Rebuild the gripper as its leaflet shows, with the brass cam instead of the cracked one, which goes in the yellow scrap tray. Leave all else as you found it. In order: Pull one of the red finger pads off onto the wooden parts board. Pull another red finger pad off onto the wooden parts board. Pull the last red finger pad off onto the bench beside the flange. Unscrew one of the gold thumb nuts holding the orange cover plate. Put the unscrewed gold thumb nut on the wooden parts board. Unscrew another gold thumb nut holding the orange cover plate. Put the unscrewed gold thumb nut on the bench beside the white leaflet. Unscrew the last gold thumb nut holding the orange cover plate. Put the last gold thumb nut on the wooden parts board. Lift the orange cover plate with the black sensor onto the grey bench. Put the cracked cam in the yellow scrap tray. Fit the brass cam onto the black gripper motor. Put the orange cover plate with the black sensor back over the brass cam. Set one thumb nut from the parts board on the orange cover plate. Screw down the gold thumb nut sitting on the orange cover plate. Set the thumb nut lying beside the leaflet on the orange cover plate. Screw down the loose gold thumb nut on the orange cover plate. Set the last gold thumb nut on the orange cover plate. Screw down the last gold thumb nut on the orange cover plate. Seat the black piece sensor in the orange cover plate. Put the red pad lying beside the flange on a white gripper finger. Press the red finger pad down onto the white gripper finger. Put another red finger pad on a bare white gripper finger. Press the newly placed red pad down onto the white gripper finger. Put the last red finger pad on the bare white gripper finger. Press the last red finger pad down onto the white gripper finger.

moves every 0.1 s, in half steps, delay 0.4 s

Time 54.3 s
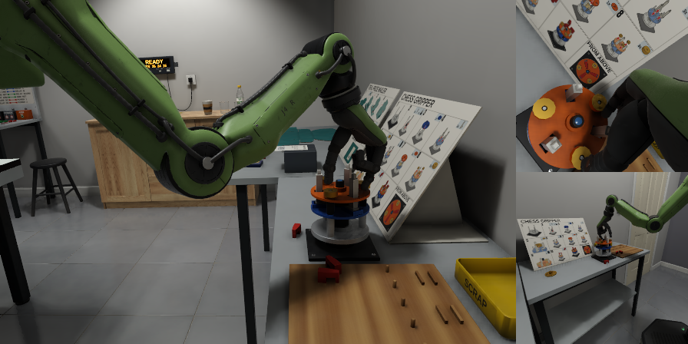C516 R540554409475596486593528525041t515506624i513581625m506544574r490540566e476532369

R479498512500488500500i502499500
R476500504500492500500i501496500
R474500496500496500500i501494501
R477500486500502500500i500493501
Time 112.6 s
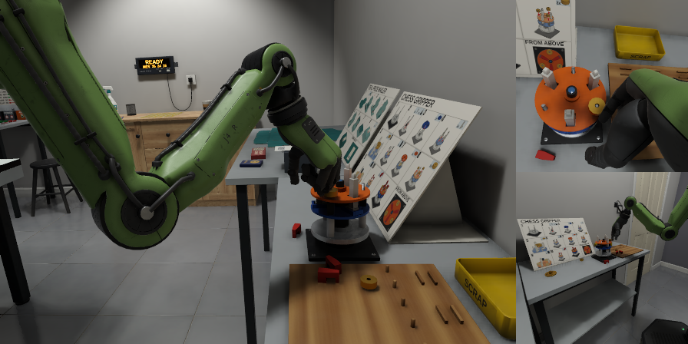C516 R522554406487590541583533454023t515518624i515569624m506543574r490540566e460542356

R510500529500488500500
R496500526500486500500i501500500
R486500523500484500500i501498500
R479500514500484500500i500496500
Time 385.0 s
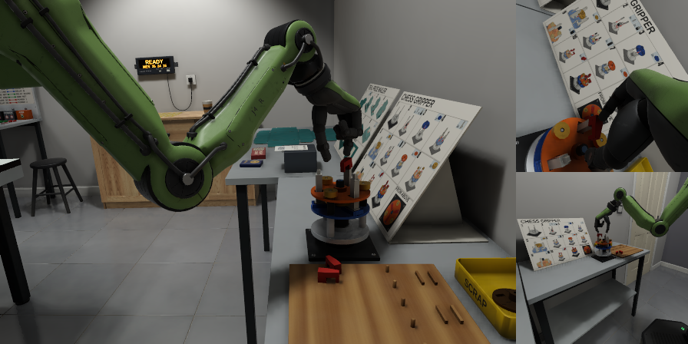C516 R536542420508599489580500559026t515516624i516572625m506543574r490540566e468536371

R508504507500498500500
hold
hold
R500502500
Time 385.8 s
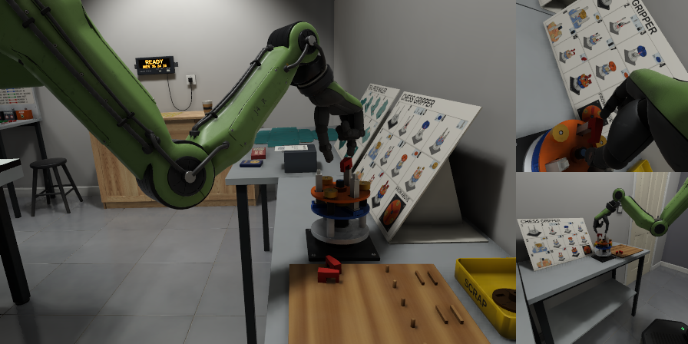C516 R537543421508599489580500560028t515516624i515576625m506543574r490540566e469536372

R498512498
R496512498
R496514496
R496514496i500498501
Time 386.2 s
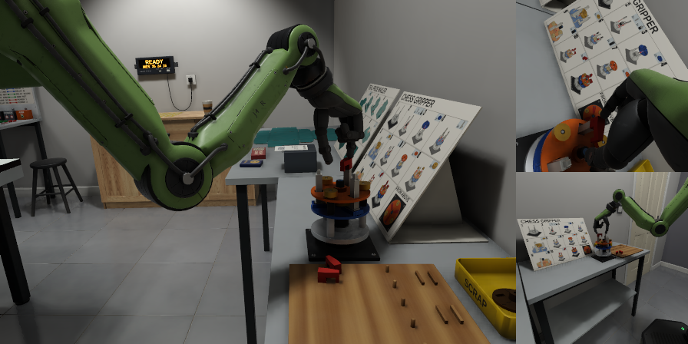C516 R537544421508599489580500560029t515516624i515577625m506543574r490540566e468536372

R496514496498500502500
Ri500496501
R500502498
Ri500497500
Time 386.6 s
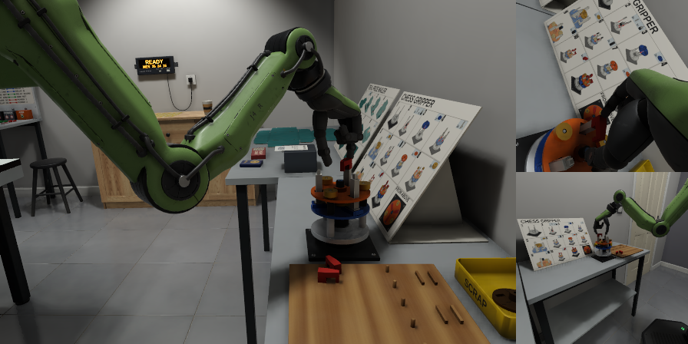C516 R536545420509599490580499560030t515516624i515579625m506543574r490540566e467537371

hold
Ri501497499
hold
hold
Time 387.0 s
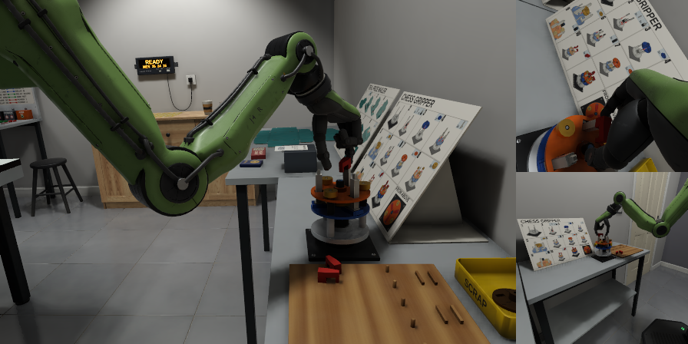C516 R536547420508599489580500560029t515516624i515578626m506543574r490540566e467538370

R496502500
hold
R500502502500498500500
R504502504i500497500
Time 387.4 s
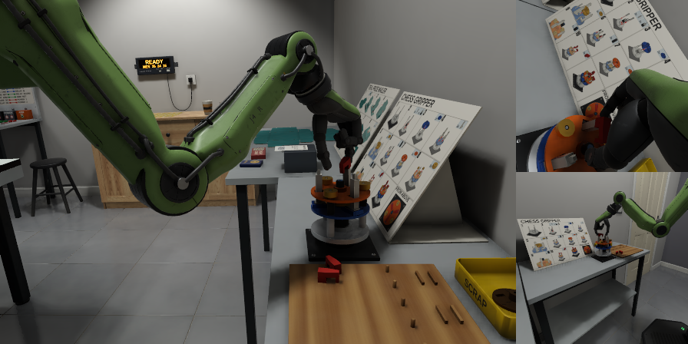C516 R536547420508599489580500560028t515516624i515577625m506543574r490540566e467537370

R506502504500500500500
R506500502
R502500496500502500500
R498498494i500501500
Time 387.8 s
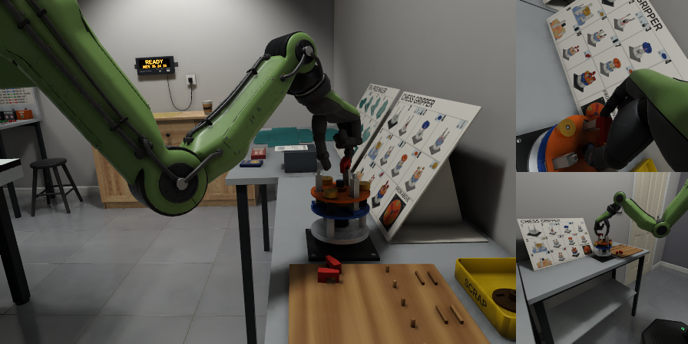C516 R536547420509599489579500561028t515516624i515577625m506543574r490540566e466538370

R494498494
R494500496i499501500
R498502500
hold
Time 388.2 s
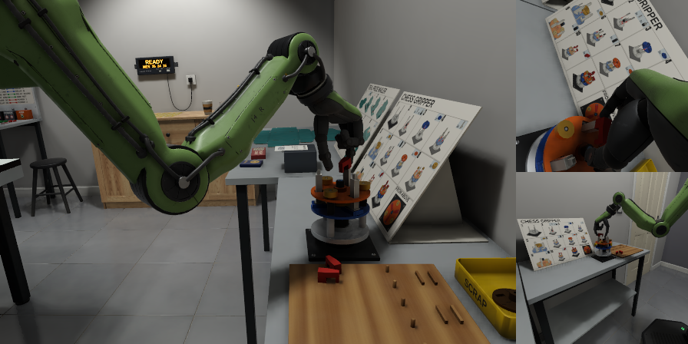C516 R537547420508599489580500560028t515516624i515575625m506543574r490540566e467537371

R500500502i500498500
hold
hold
R500500500
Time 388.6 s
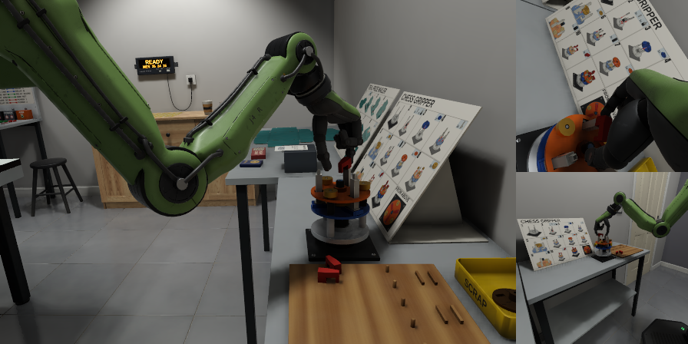C516 R536547420508599489580500560029t515516624i515578625m506543574r490540566e466538370

Ri500498500
R500492500i501498500
R500482500
R502478504i501498500
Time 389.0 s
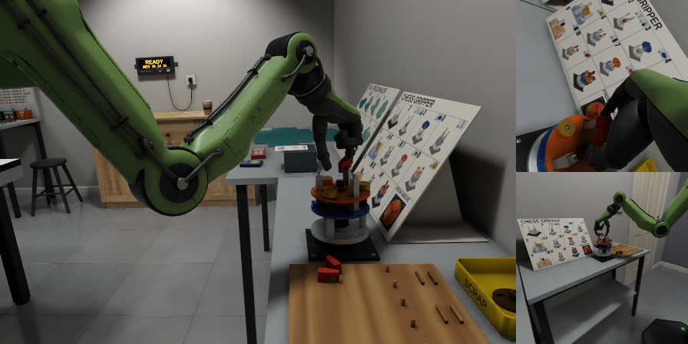C516 R536547420508599489580500560029t515516624i515578625m506543574r490540566e467537370

R505480508500498500500i500499500
R505486508i499501500
hold
Ri500501500
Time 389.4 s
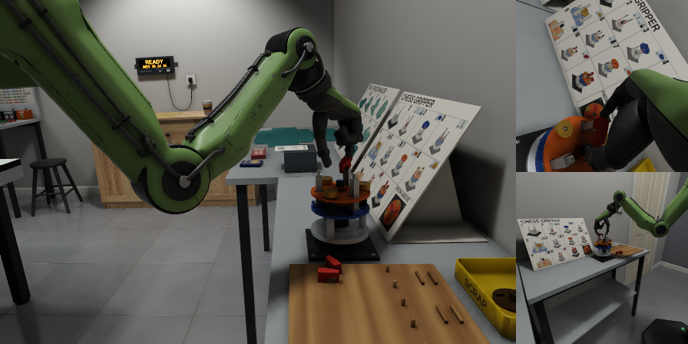C516 R536545420508599489580500560028t515516624i515576625m506543574r490540566e467537371

hold
hold
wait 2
R500500502
hold
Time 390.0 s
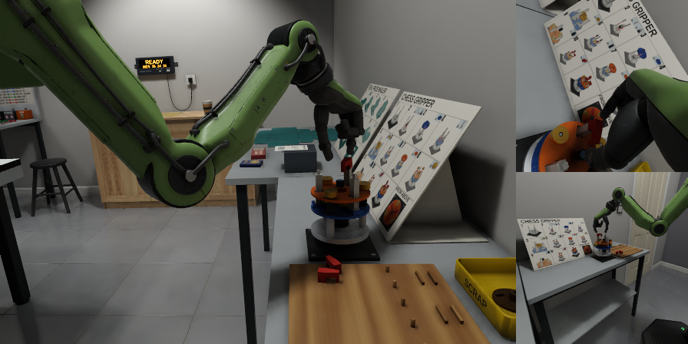C516 R537543421508599489579500561028t515516624i515577625m506543574r490540566e469536373

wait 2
R498504500
R498508500
R498510500
R498510500
R498510498
R498510498
R498510498
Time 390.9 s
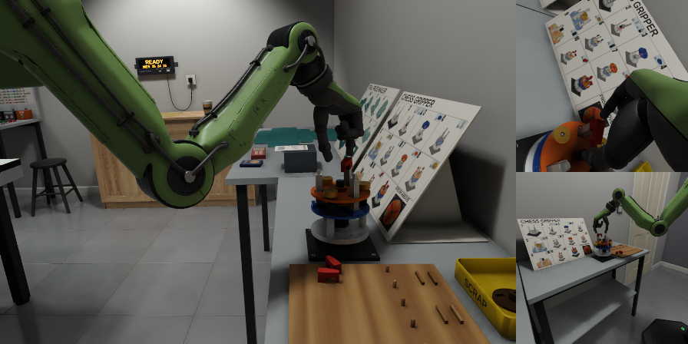C516 R537543421508599489579500561028t515516624i515577625m506543574r490540566e469536372

R498508498
R496506498
hold
hold
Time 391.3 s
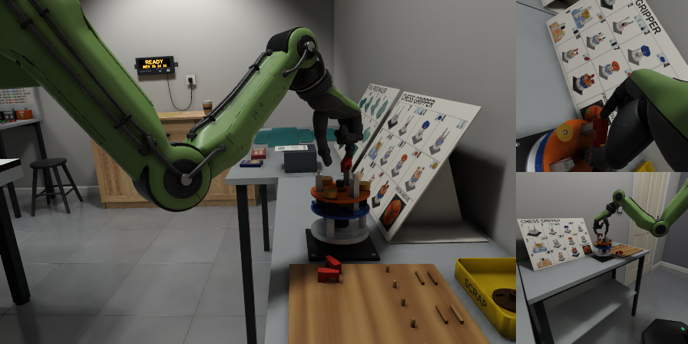C516 R537545421508599489579500561029t515516624i515577625m506543574r490540566e467537372

hold
R498502500
R496502500
R498502502500498500500
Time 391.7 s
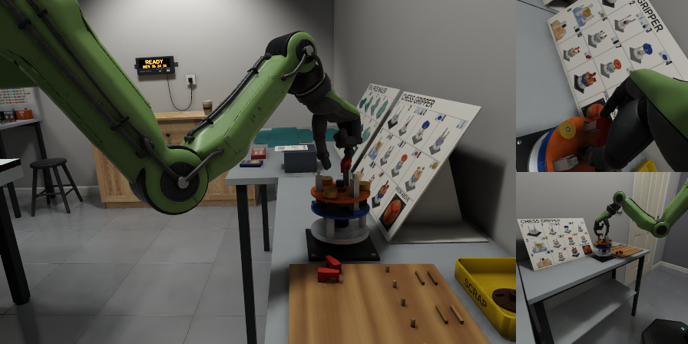C516 R536547421508599489579500561029t515516624i515577625m506543574r490540566e467537371

R502502504
R506500504500500500500
R508500503
R504500498500502500500
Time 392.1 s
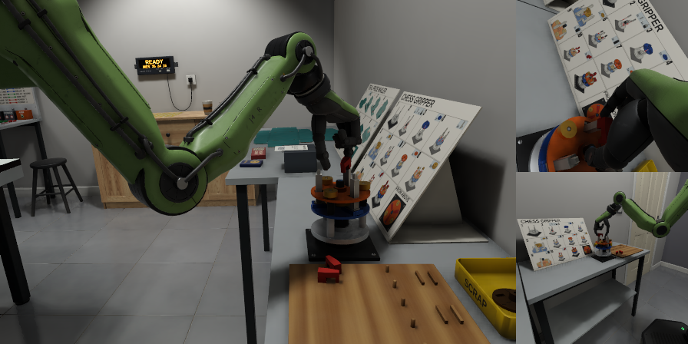C516 R536547421508599489579500561029t515516624i515577625m506543574r490540566e466537371

R500498494
R496498494
R494500496
hold
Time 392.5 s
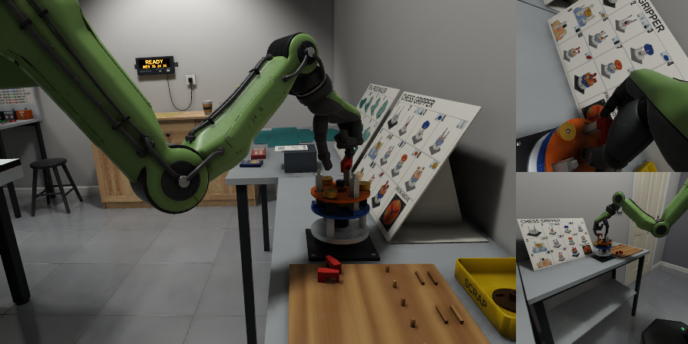C516 R537547421508599489579500561029t515516624i515577625m506543574r490540566e467537371

R500500502
hold
R500500502
hold
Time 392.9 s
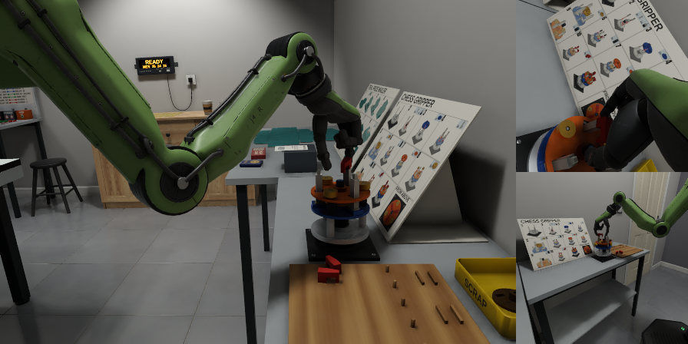C516 R536547420508599489580500561029t515516624i515578625m506543574r490540566e466537371

hold
R502494500
R502488502
R500482500
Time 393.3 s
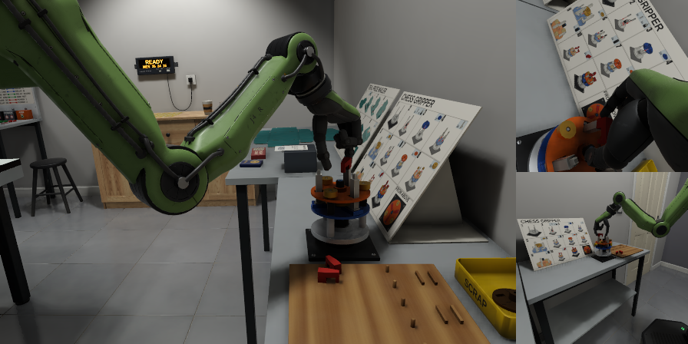C516 R536547421508599489579500561029t515516624i515577625m506543574r490540566e467537371

R498482500
R498482498
R498482498
R498488500
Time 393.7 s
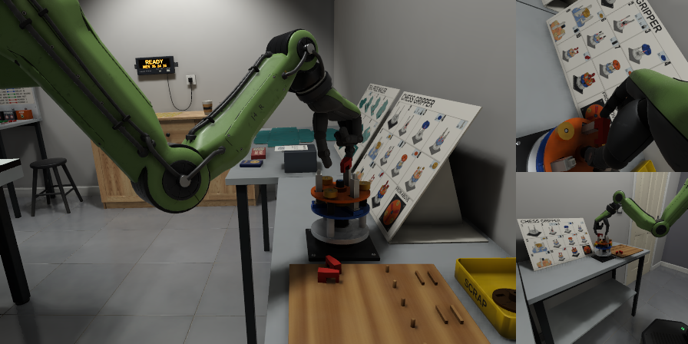C516 R536545421508599489580500561029t515516624i515577625m506543574r490540566e467537371

hold
R500500500
hold
hold
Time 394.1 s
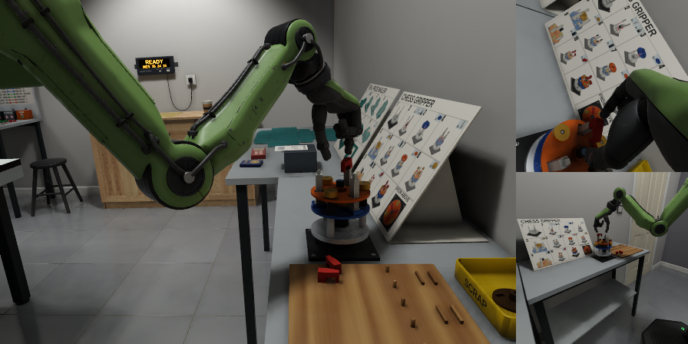C516 R536542421508599489580500561029t515516624i515577625m506543574r490540566e468536372

R498504494500502500500
R495508490
R497508492500502500500
R498506498
R500506500
R500508502
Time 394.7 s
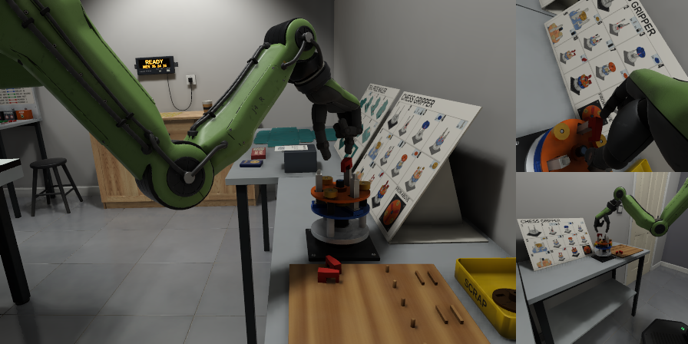C516 R536542420508599489580500560029t515516624i515577625m506543574r490540566e468536371

R500508500
R498510498
R498512498
R498514498
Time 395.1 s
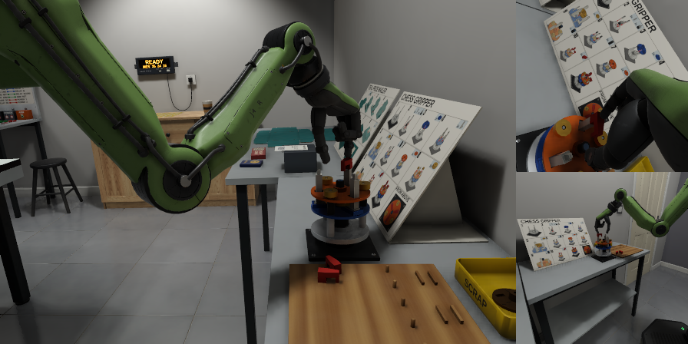C516 R535543419508599489580500559028t515516624i515577625m506543574r490540566e468537371

hold
hold
hold
R500516498
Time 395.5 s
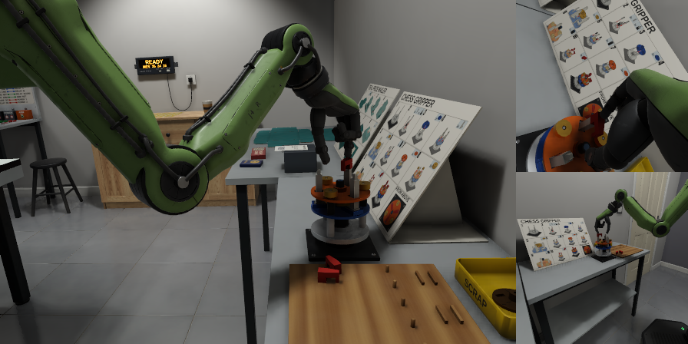C516 R535544419509599490580499560029t515516624i515577625m506543574r490540566e467537370

R500518498i500498500
R498522496
R498524496
R498526496i501498501
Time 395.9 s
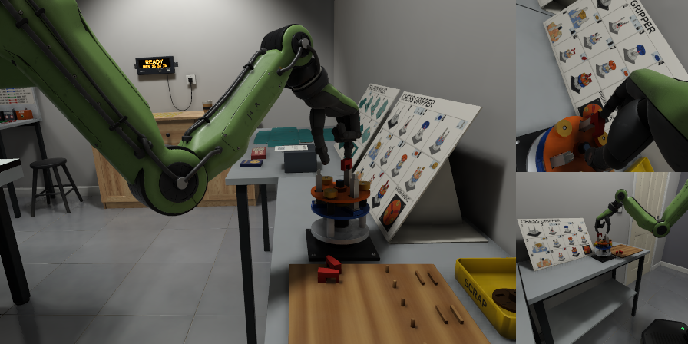C516 R535544419510599490580498560029t515516624i515578625m506543574r490540566e467537370

R498528496
Ri502497501
hold
hold
